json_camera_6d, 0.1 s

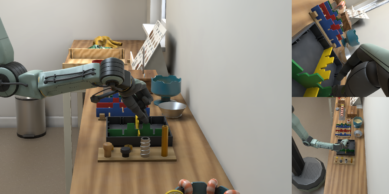R -4 66 1643, 48 80 36, 3 -42 91, 4, tips 20 40 149, 21 73 150, 8 53 89, -13 48 79. Camera 591, 2 -96 -27
{"arm": {"position": [-0.004, 0.066, 1.643], "rotation": [-0.878, 0.423, 0.222, 0.027, -0.421, 0.907], "gripper": 0.004, "thumb": [0.020, 0.040, 0.149], "index": [0.021, 0.073, 0.150], "middle": [0.008, 0.053, 0.089], "ring": [-0.013, 0.048, 0.079]}}

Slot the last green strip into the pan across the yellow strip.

{"arm": {"position": [-0.011, 0.037, 1.677], "rotation": [-0.878, 0.424, 0.222, 0.026, -0.422, 0.906], "gripper": 0.004, "thumb": [0.020, 0.040, 0.149], "index": [0.022, 0.073, 0.150], "middle": [0.008, 0.053, 0.089], "ring": [-0.014, 0.048, 0.079]}}
